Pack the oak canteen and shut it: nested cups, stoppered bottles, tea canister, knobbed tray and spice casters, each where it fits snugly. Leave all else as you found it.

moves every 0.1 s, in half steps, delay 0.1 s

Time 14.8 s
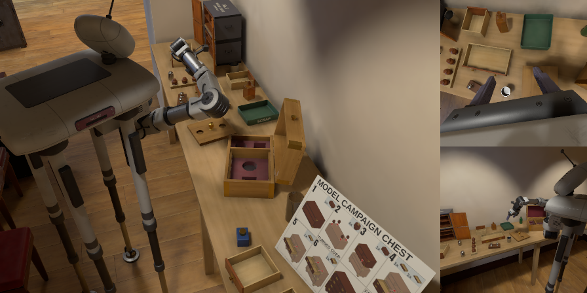C538 R472719659544583535563500422080e484690559

B528540533
B529542535
B530543535
B530542535
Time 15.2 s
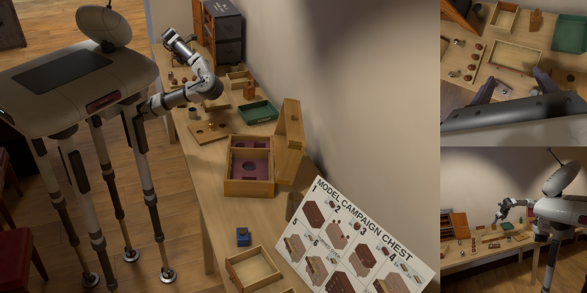C538 R457720690540583539570500429080e478690591

B529540534
B527537532
B524534529
B521530525
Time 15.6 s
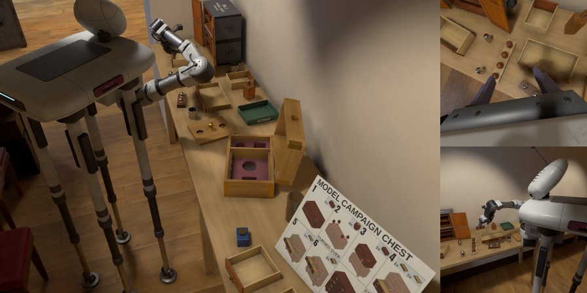C538 R438720721536583543577500436080e469690624

B518525521
B514519516
B509512510
B505506505
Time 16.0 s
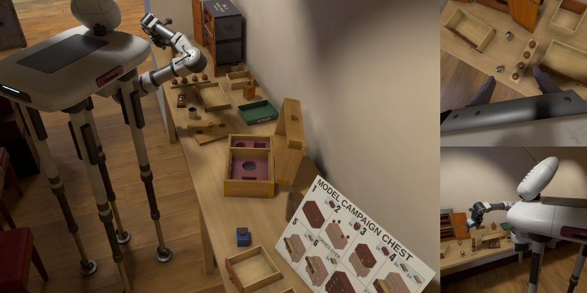C538 R423720739533583545581499441080e461689644

hold
hold
hold
hold
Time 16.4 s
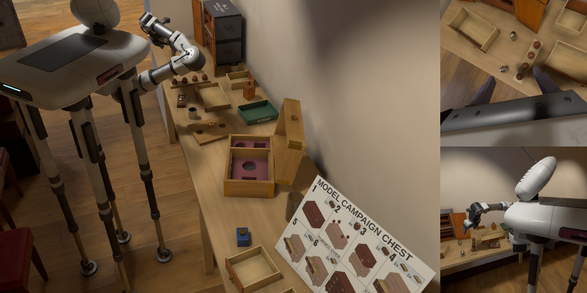C538 R422720741533583545581500442080e460690647

hold
hold
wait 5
R514490506500498500500
R532482512500496500500
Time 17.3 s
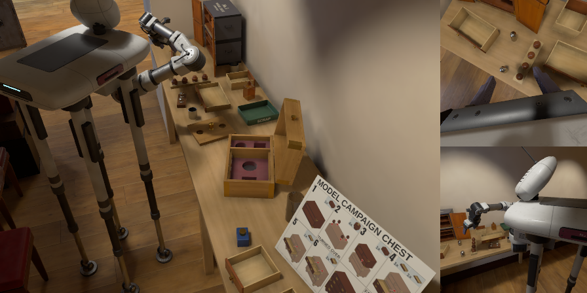C538 R422719741532583545582500442080e460690647

R559490517500492500500
R581504517498488501500
R596514510498486501500
R599518504500486500500
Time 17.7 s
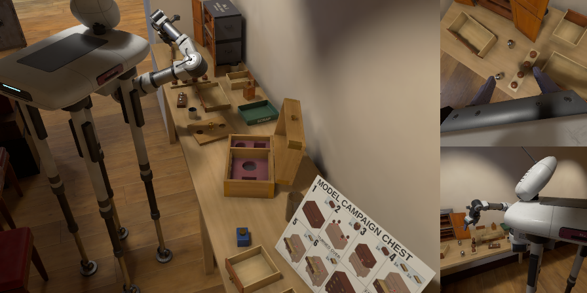C538 R436718744529584546585499448080e462695644

R599520497500484500500
R600522493500484500500
R599524491498484501500
R597524491498484501500
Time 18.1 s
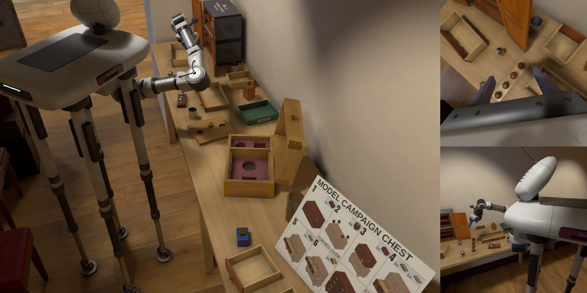C538 R458723743523584549591500458080e465707635

R598526493500484500500
R598526495500482500500
R598528502498484501500
R595530513498484499500
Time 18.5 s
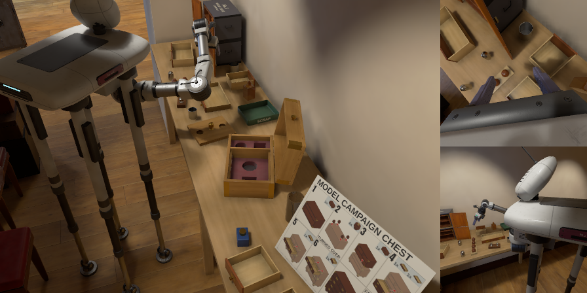C538 R479728742516585551596500470080e466717631

R589536527499486498500
R584538541499486498500
R572542557498488501500
R559546569498488501500
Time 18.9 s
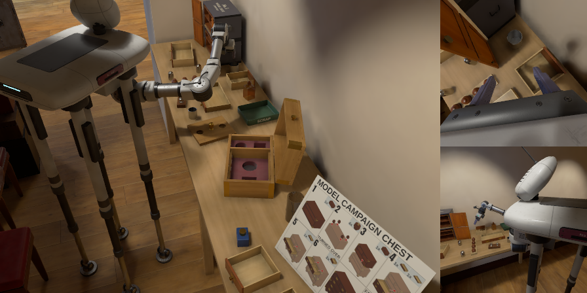C538 R498736748510586551598500481080e468722638

R544550577499488498500
R533552582501490498500
R519552582499492498500
R508550579499494498500
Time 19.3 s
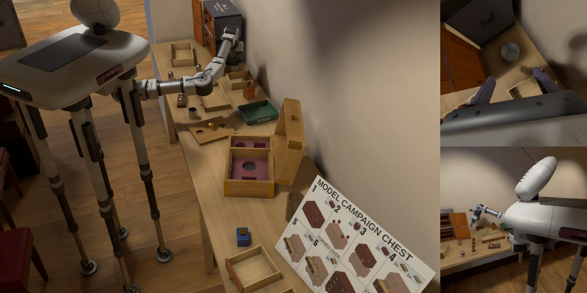C538 R508747764505586551599500489080e469725655

R499540563499494498500
R496528545
R496514522
hold
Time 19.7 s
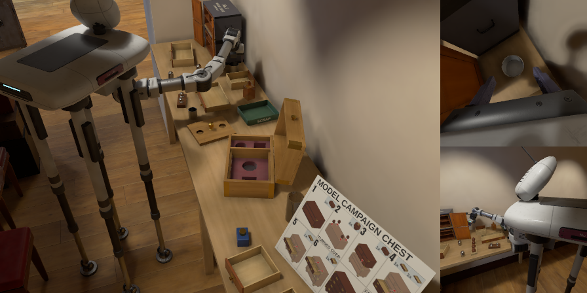C538 R508755776504586550600500493080e467728668

R499500502
hold
hold
hold
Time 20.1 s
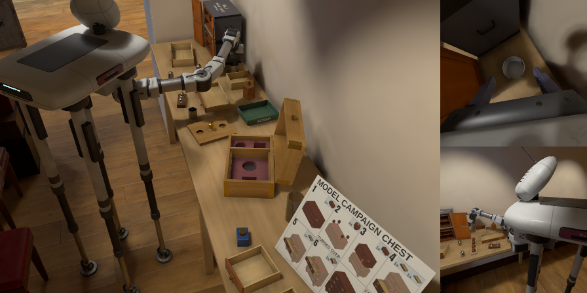C538 R508755777504586551600499493080e467728668

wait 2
R500514508
R500528516
R500538523501500502500
R500540523
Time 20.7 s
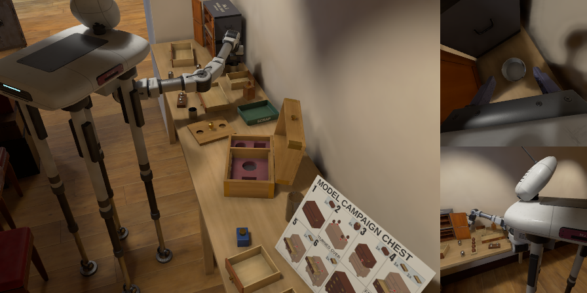C538 R508759779504586551600499493080e467729670

R502536520
R502530516
R499516511
hold
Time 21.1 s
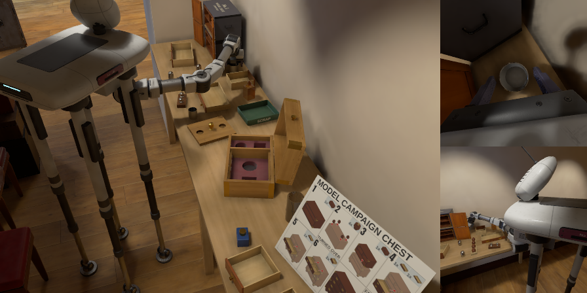C538 R508767783503586551600500493080e465732674

hold
R502500499500500500460
R502500499500500500460
R500500500500500500460
R500500500500500500460
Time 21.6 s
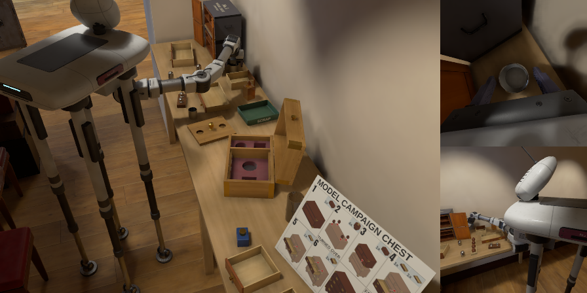C538 R508767783503586551600500493073e465733674

R500500500500500500460
R500500500500500500490
R500500500500500500490
R500500500500500500490
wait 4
R502476493
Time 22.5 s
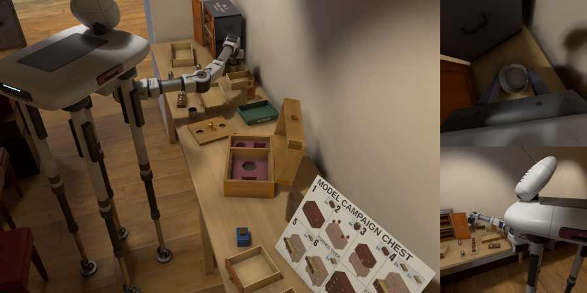C538 R508767783504586551600500493058e465733674

R503450482500502500500
R505424465500506500500
R504416447500508500500e510470454
R497420428500508500500
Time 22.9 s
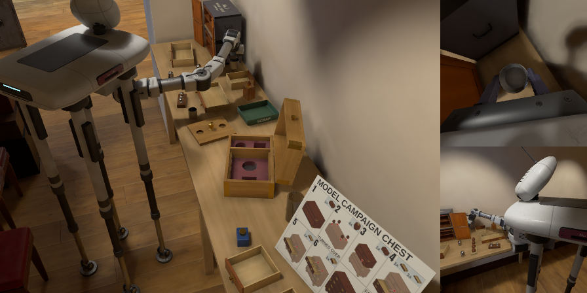C538 R509755778505586551599500490058e466728671

R483432416500510500500
R466448410501512502500
R451464408501514502500
R438474411500516500500
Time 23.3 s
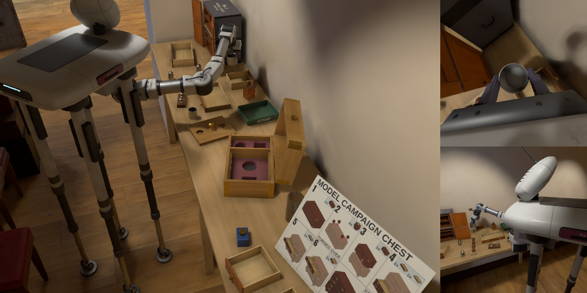C538 R504742760510586550598500481058e469724654

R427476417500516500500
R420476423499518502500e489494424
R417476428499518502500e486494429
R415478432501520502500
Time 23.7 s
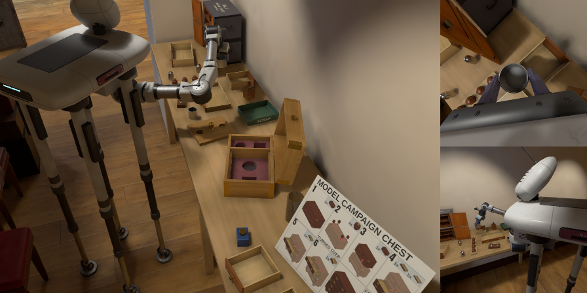C538 R488737742516586549595500469058e467723634

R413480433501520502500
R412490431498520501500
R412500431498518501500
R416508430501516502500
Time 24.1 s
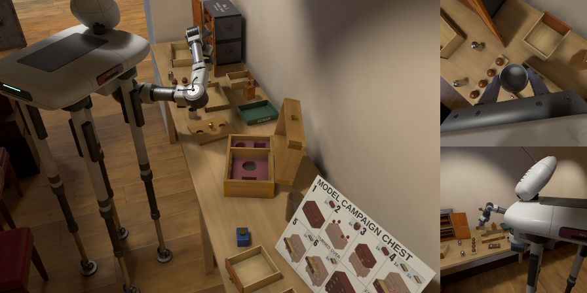C538 R470734728524586546589499455052e463720620

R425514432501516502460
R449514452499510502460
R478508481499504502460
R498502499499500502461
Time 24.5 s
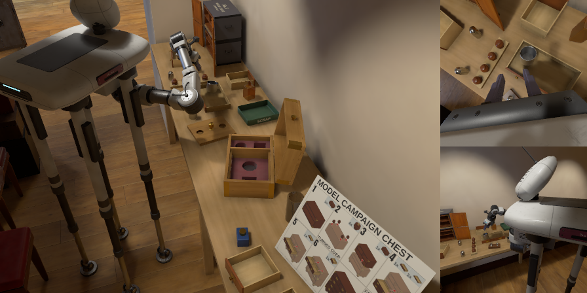C538 R457736716528586544585500447032e458719608

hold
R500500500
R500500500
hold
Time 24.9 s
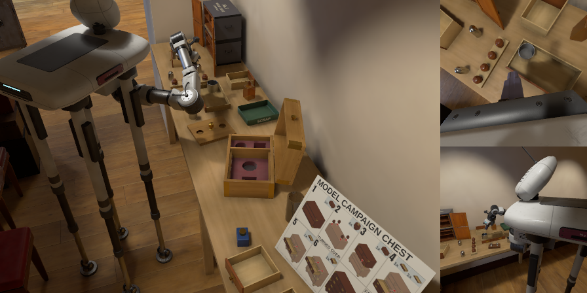C538 R457736716527586543585500447000e458719608

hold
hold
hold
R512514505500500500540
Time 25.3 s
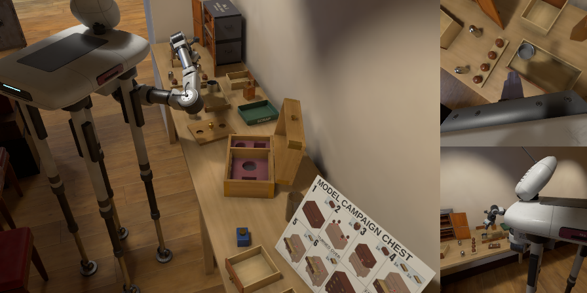C538 R457736716527586543585500447000e458720608

R526530511500500500540
R542548517500500500540
R552558523500500500540
R555560524499500498540
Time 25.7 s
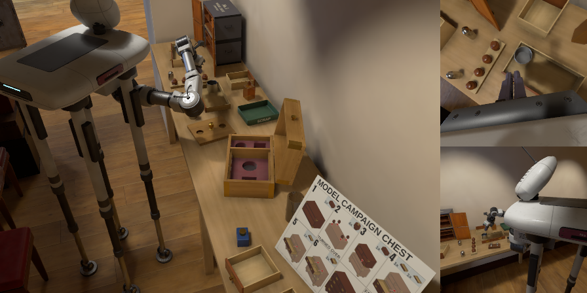C538 R463744719527586543585500447012e459723609

R550558523499500498540
R540546518500500500540
R528532511500500500532
R516516506
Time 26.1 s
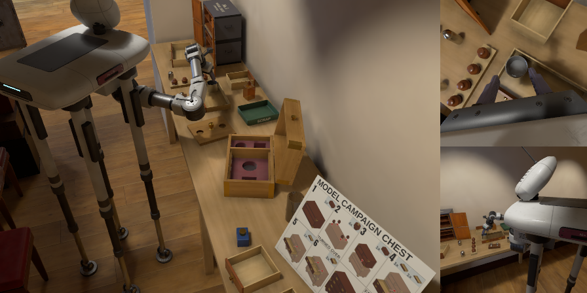C538 R473755723527586543585500447070e460730611

hold
hold
hold
hold
R505518509502500499500
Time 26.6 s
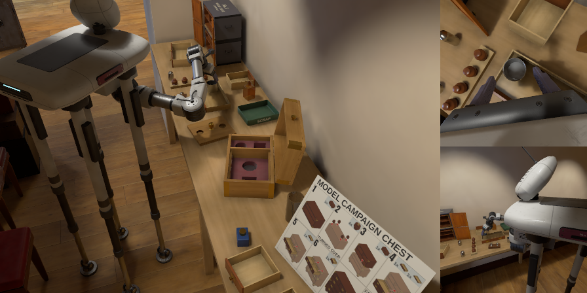C538 R475756724527586543585500447080e460731612

R511536518
R514544521
R514538519
R507522510
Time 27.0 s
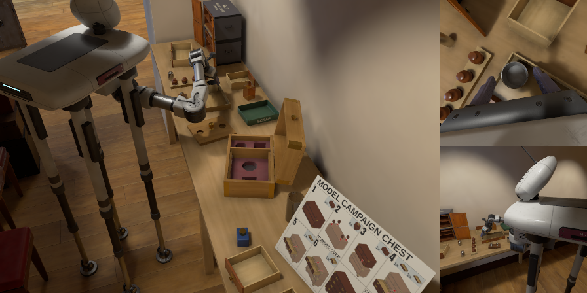C538 R477763727527586543585500447080e461734614

R503508503
hold
R500500500500500500460
R498500501500500500460
R498500501500500500460
hold
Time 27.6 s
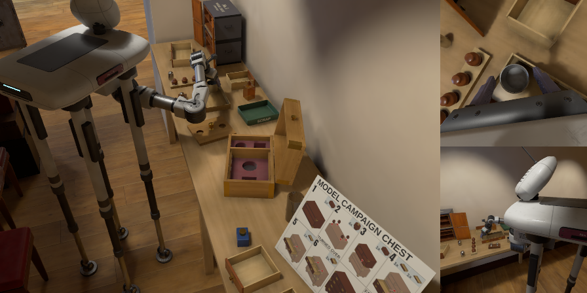C538 R478765728527586543585500447080e461736615

hold
R502500499500500500460
R500500500500500500490
R500500500500500500490
R500500500500500500490
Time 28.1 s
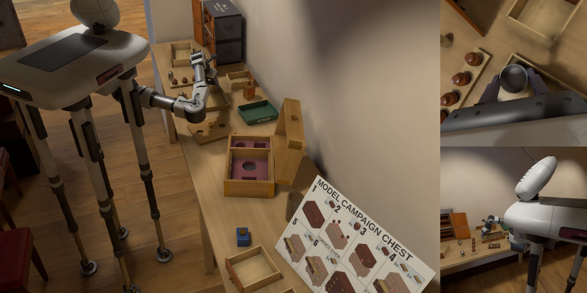C538 R478765728527586543585500447057e461736615

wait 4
R499476498
R497448497
R487422491
R475410484
